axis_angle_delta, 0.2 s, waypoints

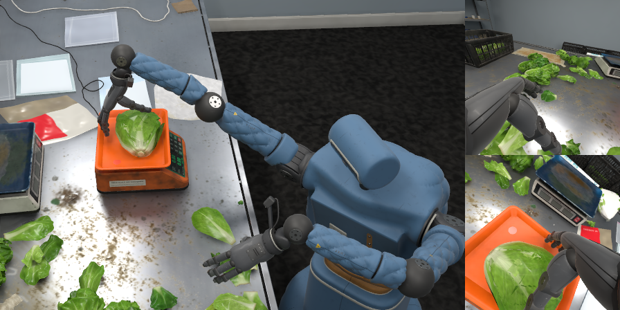R 430 -721 182, -30 37 -88, 64 -60 -48, 96, tips 17 -29 114, 31 121 114, 6 122 115, -20 122 112. L 647 -167 146, -16 -64 -75, -98 17 7, 96, tips 17 13 122, 29 -107 123, 6 -107 124, -18 -107 121. Camera 1542 451 1382, -63 -44 -64, -60 80 4

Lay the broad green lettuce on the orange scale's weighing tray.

right position: 0.2 -0.3 0.8; rotation: -0.72 -0.70 0.00 2.4; thumb: 0.0 0.0 0.0; index: 0.0 0.0 0.0; middle: 0.0 0.0 0.0; ring: -0.1 0.1 -0.1
left position: 0.1 0.0 0.0; thumb: 0.0 0.0 0.0; index: 0.0 0.0 0.0; middle: 0.0 0.0 0.0; ring: 0.0 0.0 0.0
